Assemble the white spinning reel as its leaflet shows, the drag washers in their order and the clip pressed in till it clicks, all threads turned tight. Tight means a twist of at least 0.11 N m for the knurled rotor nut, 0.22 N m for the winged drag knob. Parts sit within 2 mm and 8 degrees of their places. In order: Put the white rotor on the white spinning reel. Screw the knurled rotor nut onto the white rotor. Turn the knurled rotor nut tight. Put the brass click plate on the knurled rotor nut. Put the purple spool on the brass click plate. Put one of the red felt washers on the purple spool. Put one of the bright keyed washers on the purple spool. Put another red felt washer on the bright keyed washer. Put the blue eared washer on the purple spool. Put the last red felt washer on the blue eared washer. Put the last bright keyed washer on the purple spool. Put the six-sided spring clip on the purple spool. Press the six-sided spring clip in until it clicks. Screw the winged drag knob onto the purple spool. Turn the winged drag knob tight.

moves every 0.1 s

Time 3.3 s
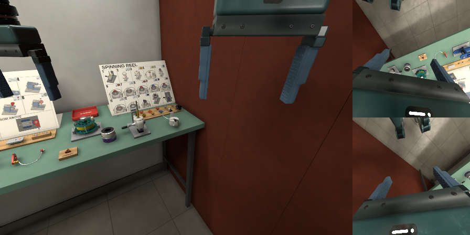C528 R525520303499600500401499515110e583481258 L420529327500600500401500514110e389493261 E508528

hold
R500497500 L500497500
R500490500e500491500 L500490500e500491500
R500482500e500482500 L500482500e500482500
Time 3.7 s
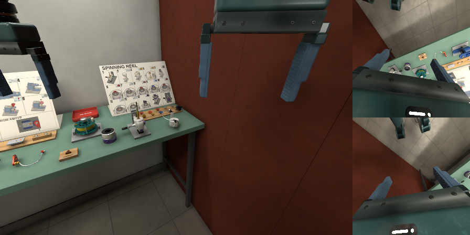C528 R525520303499600500401499515110e583482257 L420528327500600500401500514110e389495261 E508528

R500477500e500478500 L500477500e500478500
R500477500e499479500 L500477500e501479500
R500480500e500480500 L500480500e500480500
R500486500e502481500 L500486500e498482500
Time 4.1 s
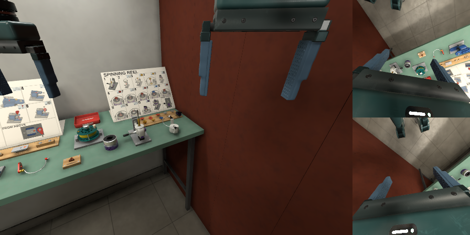C528 R525519303499600500401499515110e583482258 L420528327500600500401500514110e390494261 E508528

hold
R500500500
hold
hold
hold
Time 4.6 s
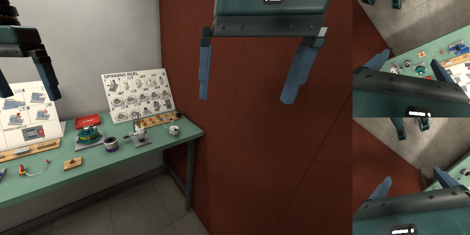C528 R525521303499600500401499515110e583481258 L420529327500600500401500514110e389494261 E508528

B501500501
B504502506
B510505516
B517508527
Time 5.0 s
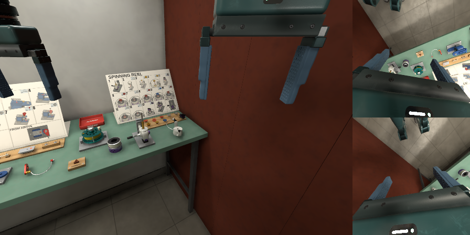C528 R525520303499600501401499515110e583481256 L420529327500600500401500514110e390494262 E508528

B523512537
B528515546
B534518555
B538520561
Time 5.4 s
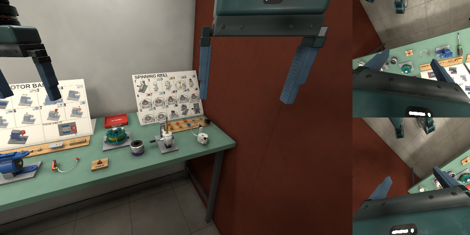C528 R525521303499600500401499515110e584481253 L420529327500600500401500514110e391494261 E508528

B541522567
B544525573
B545526574
B546526576
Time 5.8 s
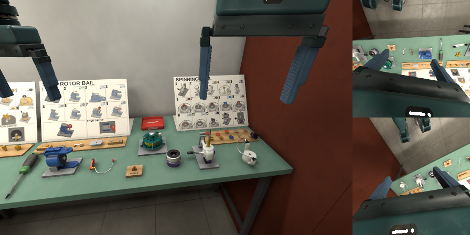C528 R525521303499600500401499515110e585481252 L420529327500600500401500514110e391494261 E508528

B546526577
B545525576
B544524573
B542523568
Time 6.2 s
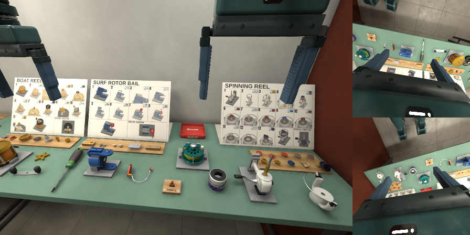C528 R525521303499600500401499515110e585481252 L420529327500600500401500514110e391494261 E508528

B539521563
B534518555
B529516548
B524513540
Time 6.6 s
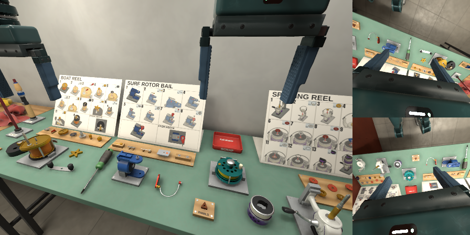C528 R525521303499600500401499515110e584481255 L420529327500600500401500514110e390494261 E508528

B518509530
B512505520
B505502509
hold
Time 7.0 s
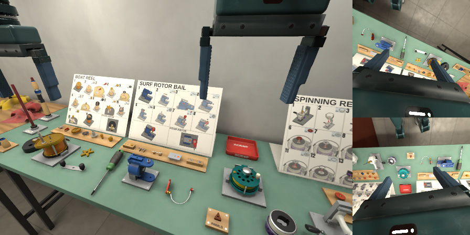C528 R525521303499600500401499515110e583481257 L420529327500600499401500514110e389494261 E508528

hold
hold
hold
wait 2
E495502
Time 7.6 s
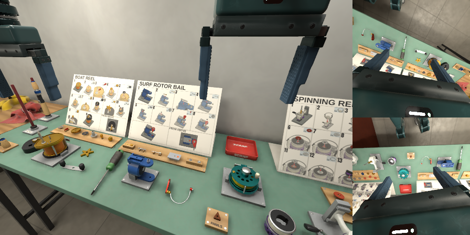C528 R525521303499600500401499515110e583481258 L420529327500600500401500514110e389494261 E508528

E474507
E442516
E411525
E392531
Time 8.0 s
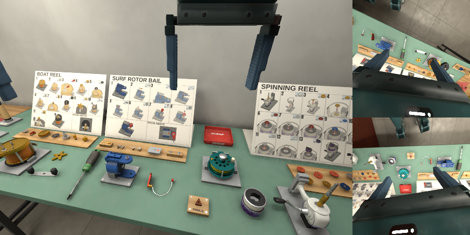C531 R509519307499600500400499495110e575480274 L402528309500600500400500494110e384492239 E497531

E391531
E410525
E444515
hold
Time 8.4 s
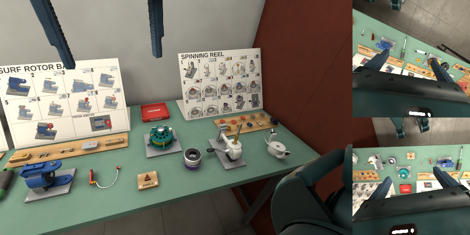C538 R476517306499600500410499455110e550477301 L377525264500600500411500455110e389490193 E473538

hold
hold
hold
hold
hold
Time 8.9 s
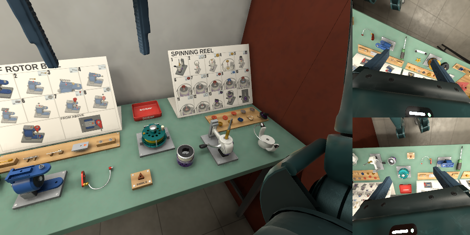C538 R473516305499600500412499453110e547477303 L376525260500600500412500452110e390489189 E471538

R516510506500502500496
R533520513500504500492
R542524517500505500500e543513509
R543525517500505500495e544515507
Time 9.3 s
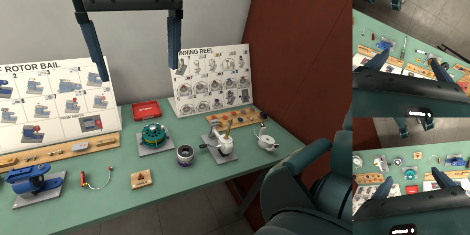C538 R488525310499600500409499458098e559481306 L376525260500600500412500452110e390489189 E471538

R544526517500505500500e544519507
R544527518500505500496e543523505
R544526518500505499500
R544526517500505499495e540536509
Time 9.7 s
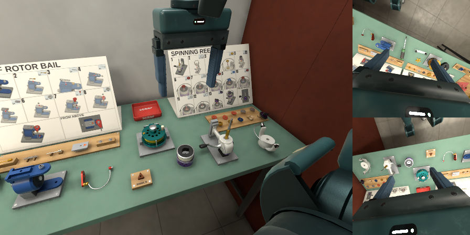C538 R507537318499600500406499465089e579491309 L376525260500600500412500452110e390489189 E471538

R544526517500505499500
R544527518500506500496
R544526517500506500500
R544526517500505499496
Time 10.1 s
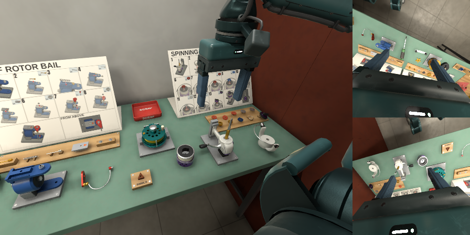C538 R527549326498600500404499473080e597510310 L376525260500600500412500452110e390489189 E471538

R544527518500505499500
R543526518500505499495
R544526518500505499500
R544526518500505499496
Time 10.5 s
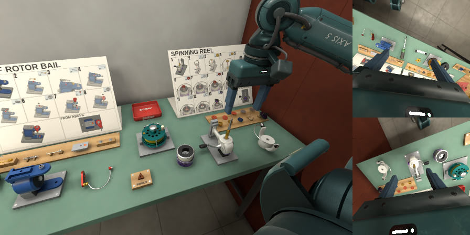C538 R547561333499600499402499481071e609530304 L376525260500600500412500452110e390489189 E471538

R544527518501505499500
R544526518501505499495
R544526519500505499500e512528478
R544526519500505500496e511518476
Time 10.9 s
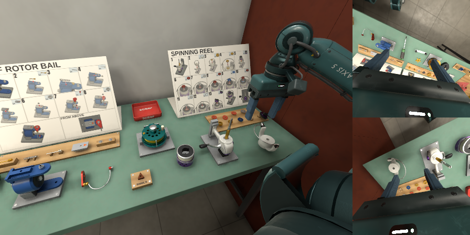C538 R566573341499600499401499489062e615547295 L376525260500600500412500452110e390489189 E471538

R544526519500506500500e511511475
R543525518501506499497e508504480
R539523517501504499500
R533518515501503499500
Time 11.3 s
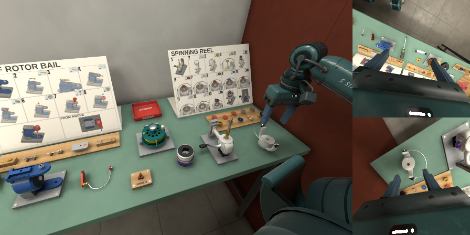C538 R585584347499600500400499496059e619550285 L376525260500600500412500452110e390489189 E471538

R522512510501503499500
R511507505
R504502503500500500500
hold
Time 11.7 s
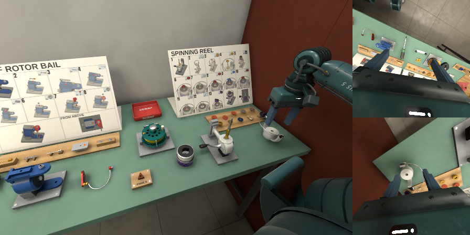C538 R589587349500600500400500498059e620551284 L376524260500600500412500452110e390489189 E471538

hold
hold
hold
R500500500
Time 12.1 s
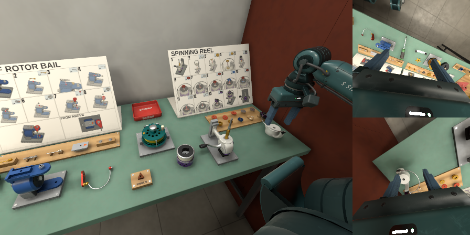C538 R589587350500600500400500498059e620551284 L376525260500600500412500452110e390489189 E471538

hold
R501500501500507500500
R502500502500525500500
R503500504500539500500e499501502
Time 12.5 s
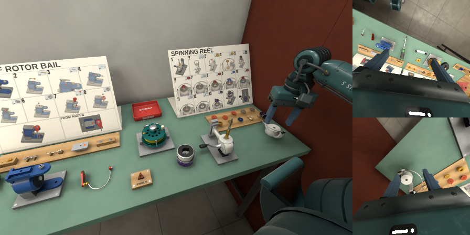C538 R590587350500600500403500524059e620550284 L376525260500600500412500452110e390489189 E471538

R503500505500544500500e499502502
R504500505500545500500e499499503
R504501504500544500500e499499503
R503500504500544500500e499499503
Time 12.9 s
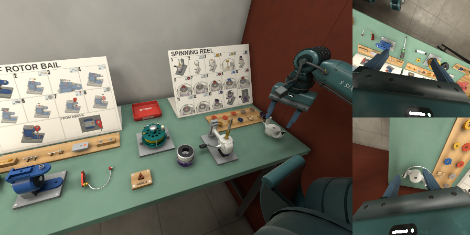C538 R592587352500600500439500580059e619551285 L376525260500600500412500452110e390489189 E471538

R503500505500545500500e499499503
R504500505500545500500e499499503
R504500504501545500500e500500500
R504500504501545500500e500500500
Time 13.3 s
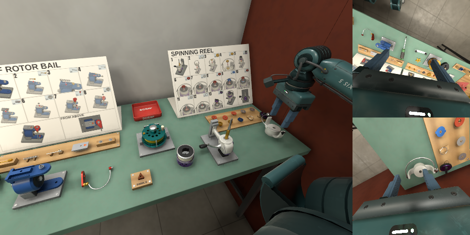C538 R593587354500600500504500600059e619550286 L376525260500600500412500452110e390489189 E471538

R504500504500545500500e499499503
R503500505500545500500e499498503
R503501505500545500500e499499503
R504501504500544500500
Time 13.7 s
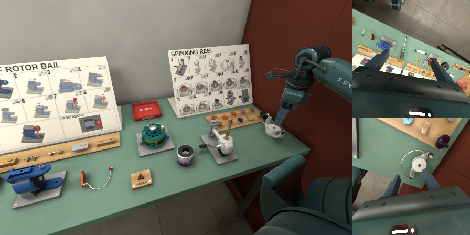C538 R595587356500600500567500574059e618550287 L376525260500600500412500452110e390489189 E471538

R504502504500545500500
R504503505500545500500
R504506505500544500500
R503511504500537500500e499503501
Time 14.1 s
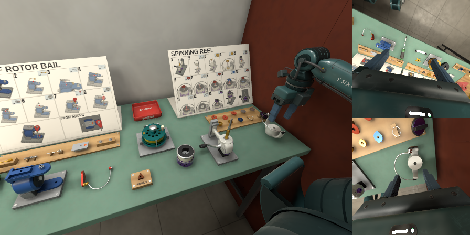C538 R597589358500600500599500517059e618548288 L376525260500600500412500452110e390489189 E471538

R501518501500521500500
R500522501500508500500
R500525500
R500524500
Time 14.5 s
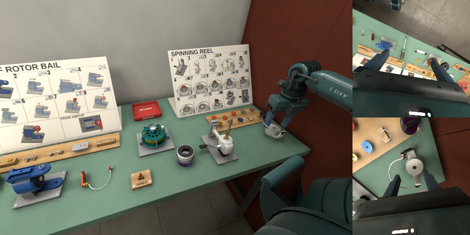C538 R597600358500600499600500504059e618550288 L376525260500600499412500452110e390489189 E471538

R500523499
R500518500
R501513500500500500500
R501512499499500500477
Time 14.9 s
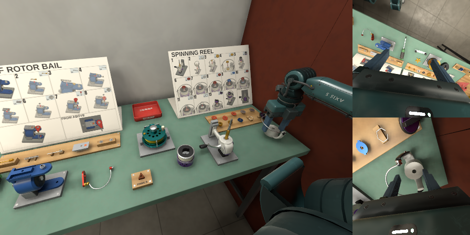C538 R597603359502600501600498504058e619549288 L376525261500600500412500452110e390490190 E471538

hold
hold
hold
hold
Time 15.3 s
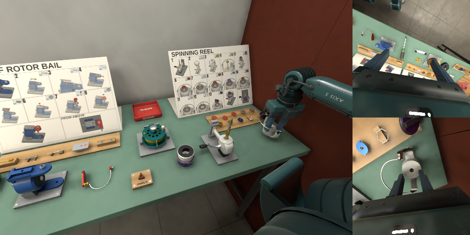C538 R597603359502600501600498504039e619549288 L376525261500600500412500452110e390490190 E471538

hold
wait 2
R500504500498501502500
R500497502498503502516
R501494505499507502500
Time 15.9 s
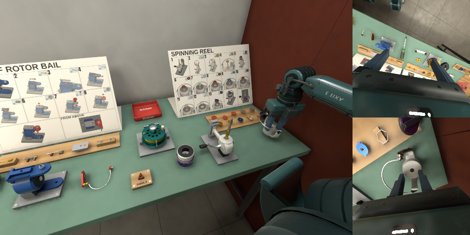C538 R597602359501600500600499502037e618549288 L376525260500600499412500452110e390489189 E471538

R501493508500510501521
R501495507500508501500
R500498504500504501500
R500500501500502500500
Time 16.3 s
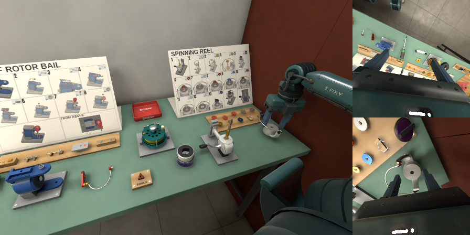C538 R597600362500600499600500491058e618547290 L376525260500600499412500452110e390489189 E471538

R500500500
hold
hold
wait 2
R501491500
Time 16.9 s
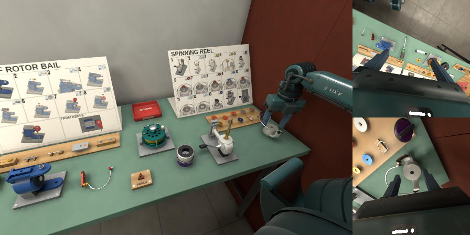C538 R597600362500600499600500490058e617547290 L376525260500600499412500452110e390489189 E471538

R501482500
R501480500
R501486501501499500500
R501501501e500504499
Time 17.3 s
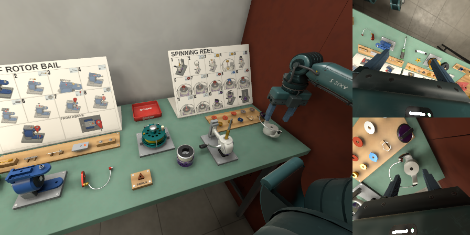C538 R598593362500600501600500491058e617547291 L376525260500600500412500452110e390489189 E471538

R500515500e500505499
R500521500
R500522500
R500521500
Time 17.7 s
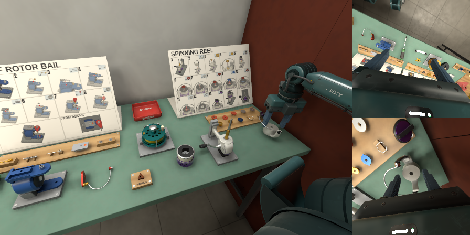C538 R598602362500600500600500491058e618548290 L376525260500600500412500452110e390489189 E471538

R500518500
R500511500
R500503500
hold
R500500500500500500478
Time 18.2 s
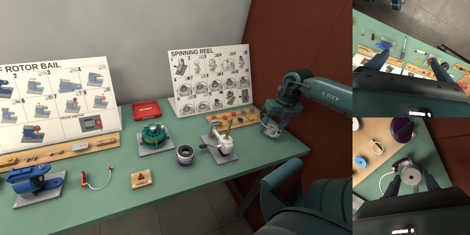C538 R598606362500600500600500491058e618548290 L376525260500600500412500452110e390489189 E471538

R500500500
hold
hold
hold
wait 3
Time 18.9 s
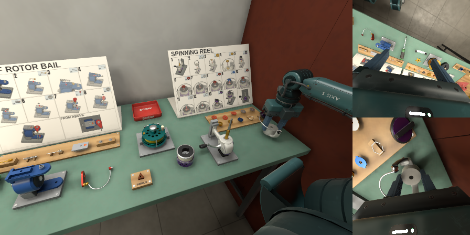C538 R598606362500600500600500491046e618548290 L376525260500600500412500452110e390489189 E471538

R498487499499502500500
R493474497499504500500
R481465492500511500500
R471461488500518500500
